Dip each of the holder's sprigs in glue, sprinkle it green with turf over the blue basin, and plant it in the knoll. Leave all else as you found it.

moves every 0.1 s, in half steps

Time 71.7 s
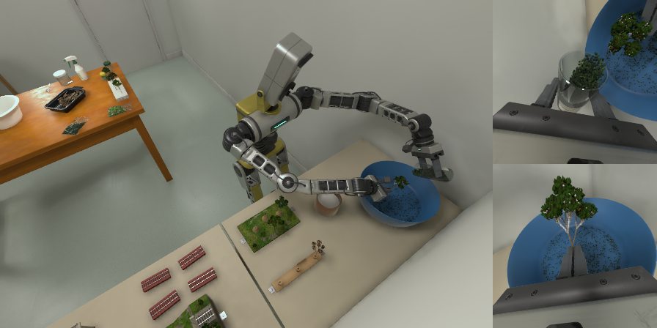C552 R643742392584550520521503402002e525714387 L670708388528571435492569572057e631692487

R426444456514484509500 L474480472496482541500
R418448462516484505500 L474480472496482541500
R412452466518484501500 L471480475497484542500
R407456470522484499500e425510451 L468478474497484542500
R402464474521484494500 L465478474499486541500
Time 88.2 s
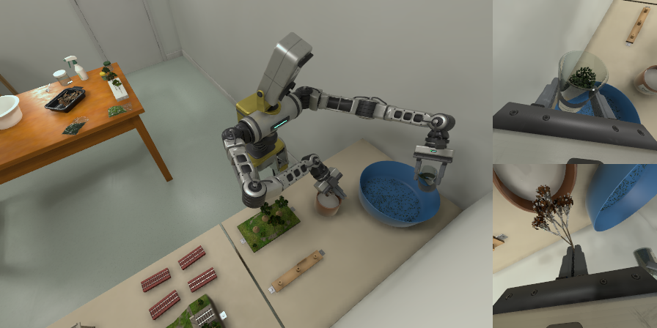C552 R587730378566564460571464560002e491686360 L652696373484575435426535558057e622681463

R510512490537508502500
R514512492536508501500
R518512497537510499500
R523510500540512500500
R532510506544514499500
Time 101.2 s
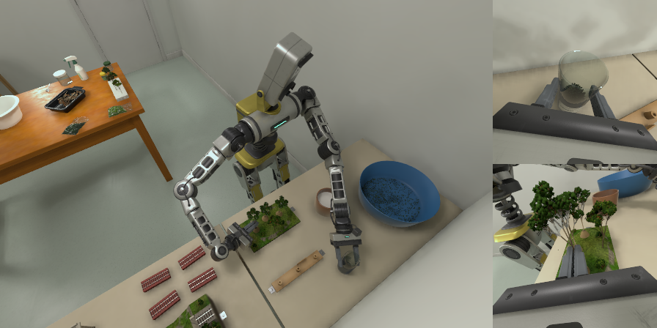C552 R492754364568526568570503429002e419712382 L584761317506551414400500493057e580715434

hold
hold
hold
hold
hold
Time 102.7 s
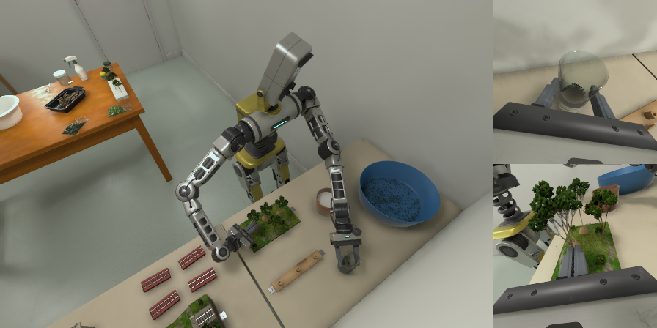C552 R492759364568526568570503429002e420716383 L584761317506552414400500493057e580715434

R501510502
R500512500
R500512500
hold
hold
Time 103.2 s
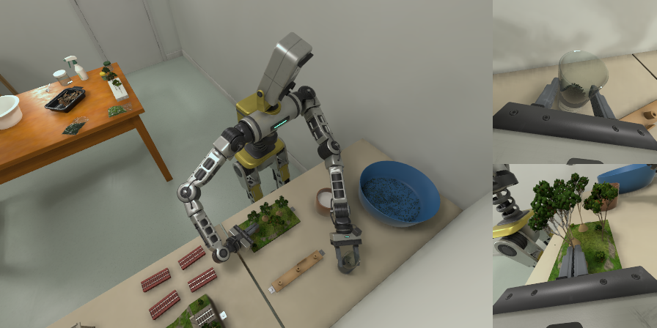C552 R492761364568526569570503429002e421717383 L584760317506551414400500493057e580715434

R500500500500500500500
hold
hold
hold
R500502500500500500520 L500500500500500500525
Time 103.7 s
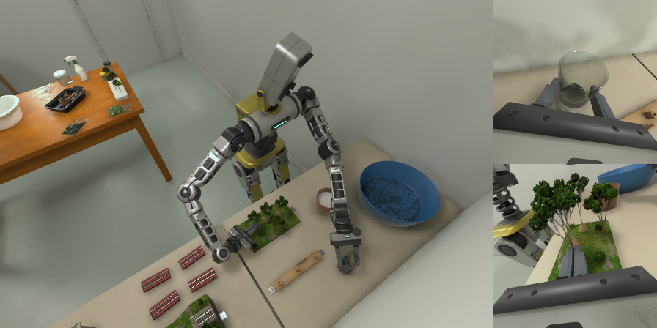C552 R492761364568526569570503429002e421717383 L584761317506552414400500493057e580715434

R497504500500500500521 L501498502500500500527
R486500488500502500500 L499486516
R471494475500506500500 L498472534500500500503
R461486465498508501500 L500456553
R453480461498508501503 L497442562
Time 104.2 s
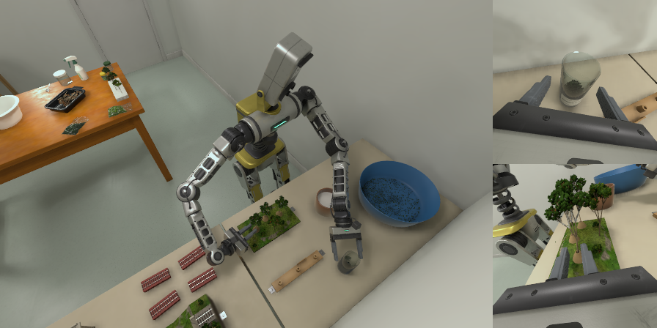C552 R488760360570526567568503427023e420716382 L584756322506552415400500493087e593718441

R453464461499508498500 L498430560
R458444464498504497500 L497420552e559478538
R467444473498502497500 L498428537e543472523
R478458481 L498448524e526476511
R490478490 L500470510
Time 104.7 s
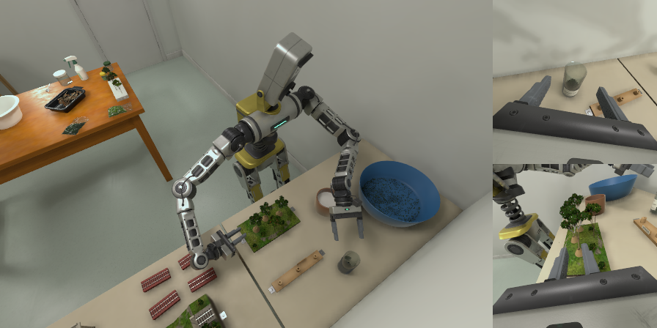C552 R477748350574526563565500424026e418709381 L583737336506551414400500493087e607714450

hold
R500498500 L500498500
hold
hold
hold
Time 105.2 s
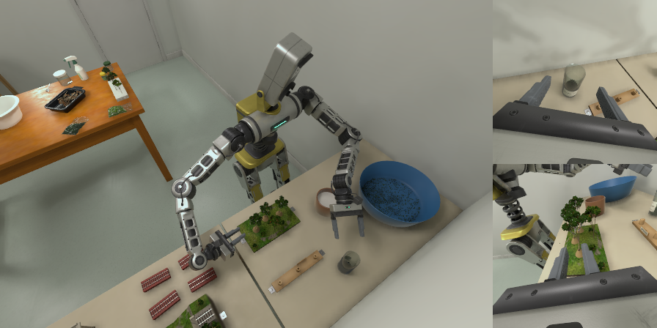C552 R476747350574526563565501424026e418708381 L583735336506551414400500493087e607713450

hold
hold
hold
hold
hold
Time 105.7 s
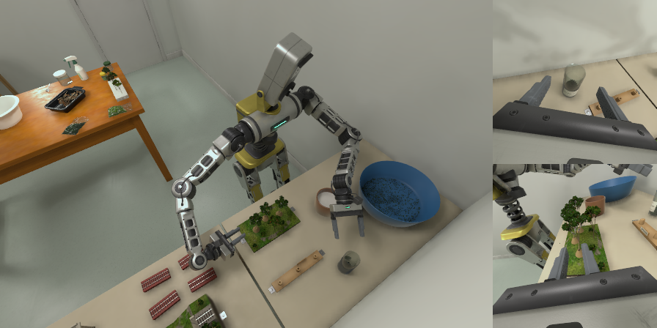C552 R476747350574526563565501424026e418708381 L583735336506551414400500493087e607713450

hold
hold
hold
hold
hold
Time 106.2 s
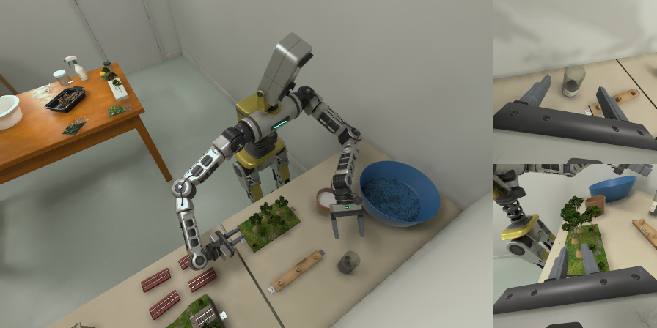C552 R476747350574526563565501424026e418709381 L583735336506551414400500493087e607713450

done
